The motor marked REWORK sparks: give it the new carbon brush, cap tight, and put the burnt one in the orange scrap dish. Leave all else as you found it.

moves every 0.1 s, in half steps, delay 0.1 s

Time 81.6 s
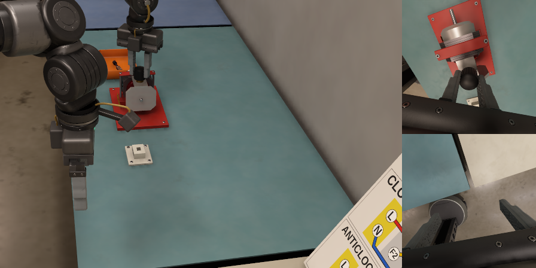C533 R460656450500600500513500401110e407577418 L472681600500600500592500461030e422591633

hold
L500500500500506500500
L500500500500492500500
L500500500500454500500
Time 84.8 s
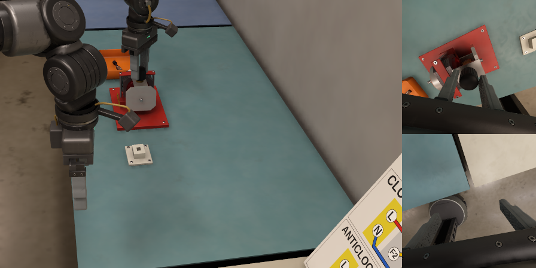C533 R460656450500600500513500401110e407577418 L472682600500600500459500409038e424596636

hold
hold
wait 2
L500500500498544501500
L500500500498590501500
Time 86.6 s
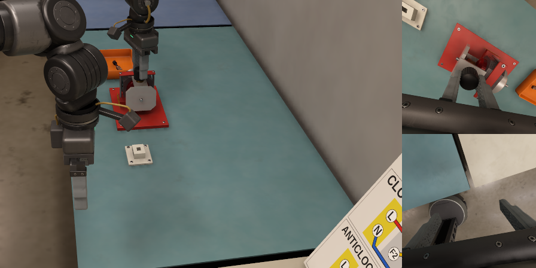C533 R460656450500600500513500401110e407577417 L473682600500600500459500591030e422591633

L496500500501618502500e503504501
L496500500500618500500
L496500500500616500500e500502500
L496500500502618499500e500502500
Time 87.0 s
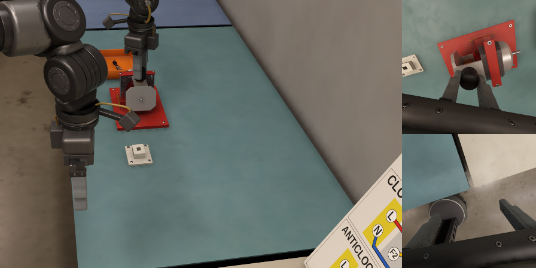C533 R460656450500600500513500401110e407577417 L473682600500600499538501593030e422591633

L497500502502616499500e501504502
L497500502502618499500
L497500502502618499500e500500500
L497500502500616500500
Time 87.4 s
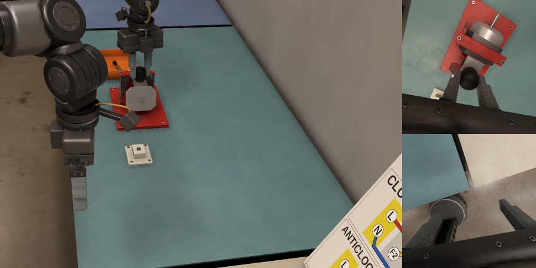C533 R460656450500600500513500401110e407577418 L472682600500600500596500528030e422591633

L497500502500606500500
L497500502500592500500
L499500503500576500500
L499500503500560500500
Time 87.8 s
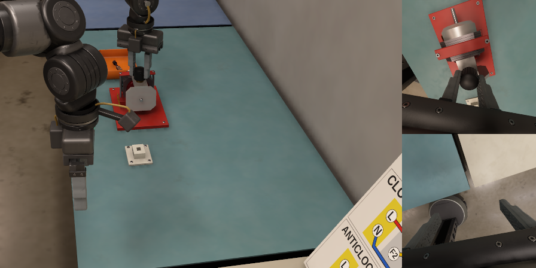C533 R460656450500600500513500401110e407577418 L472682600499600500594500466030e421590631

L499498503500538500500
hold
hold
hold
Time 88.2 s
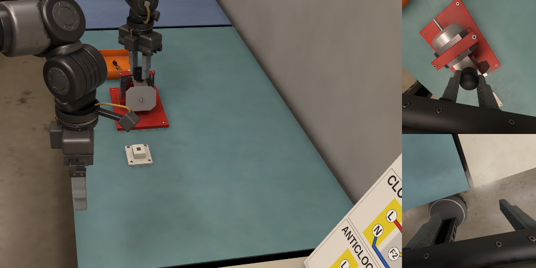C533 R460656450500600500513500401110e407577418 L472682600499600500581501441030e421588630

L499498503499502498512
hold
hold
L499498503500500500500
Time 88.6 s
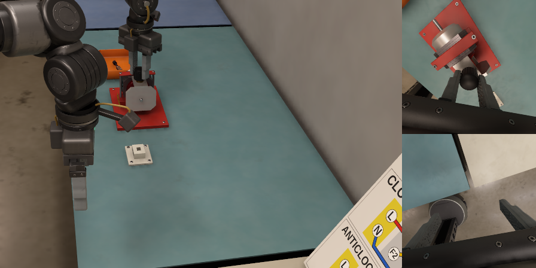C533 R460656450500600500513500401110e407577418 L472682600500600500580500441039e421588631

hold
hold
L499490498
L499470498
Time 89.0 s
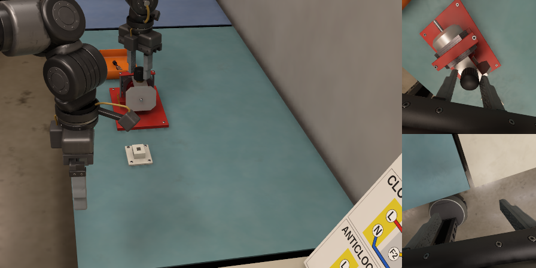C533 R460656450500600500513500401110e407577418 L472682600500600500580500441042e421588631

L495442498500500500538
L487414493
L468406484
L444416474
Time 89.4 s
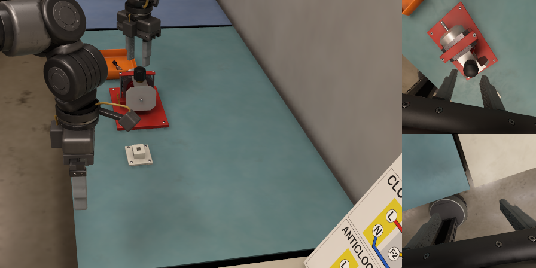C533 R460656450500600500513500401110e407577418 L471669600500600500580500441051e417582630

L436438472
L446456477500500500500
L464474485
hold
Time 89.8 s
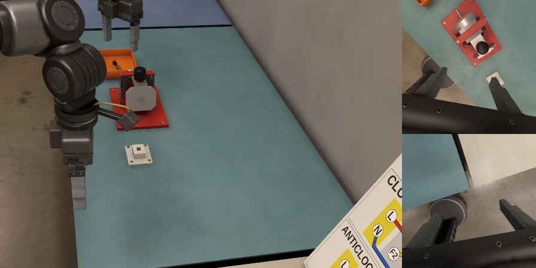C533 R460656450500600500513500401110e407577418 L459657595500600500580500441080e409573631

hold
hold
hold
hold
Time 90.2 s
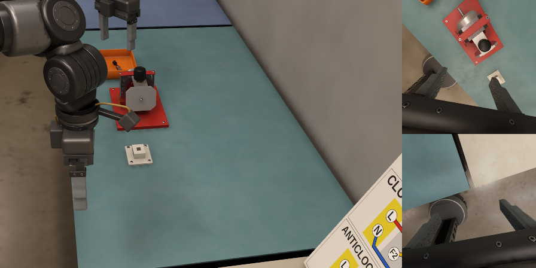C533 R460656450500600500513500401110e407577418 L459657594500600500580500441080e407572631

hold
hold
hold
hold
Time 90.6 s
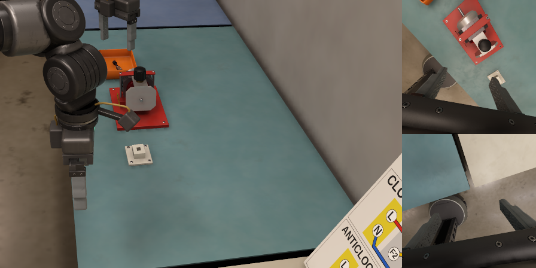C533 R460656450500600500513500401110e407577418 L458657594500600500580500441080e407572631

hold
hold
hold
hold
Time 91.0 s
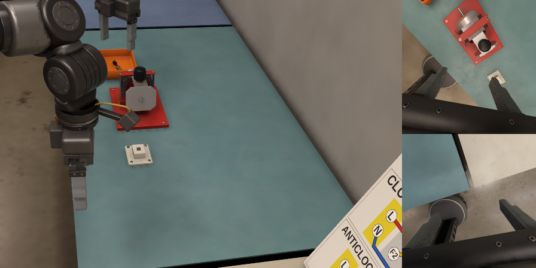C533 R460656450500600500513500401110e407577418 L459657594500600500580500441080e408572631

done
